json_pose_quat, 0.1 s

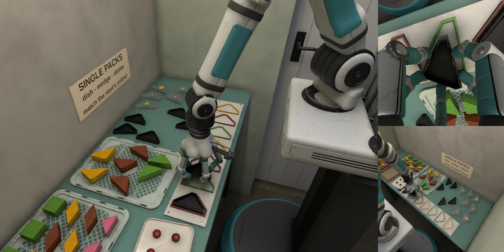R 387 210 53, 1 -1 -100, 94 33 0, 57, tips 0 -35 146, 35 -11 147, 22 30 146, -21 30 146, -34 -11 146. Base. Camera 234 736 662, 26 -74 -62, -94 -33 0
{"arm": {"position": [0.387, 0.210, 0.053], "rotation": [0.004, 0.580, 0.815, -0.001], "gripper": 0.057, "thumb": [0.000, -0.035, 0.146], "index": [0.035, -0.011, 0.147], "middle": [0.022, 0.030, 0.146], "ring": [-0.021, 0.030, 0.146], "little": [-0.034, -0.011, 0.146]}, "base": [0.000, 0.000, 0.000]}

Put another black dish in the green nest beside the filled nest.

{"arm": {"position": [0.379, 0.221, 0.046], "rotation": [0.000, 0.587, 0.810, 0.001], "gripper": 0.042, "thumb": [0.000, -0.029, 0.145], "index": [0.026, -0.010, 0.144], "middle": [0.015, 0.023, 0.144], "ring": [-0.015, 0.024, 0.143], "little": [-0.025, -0.008, 0.143]}}
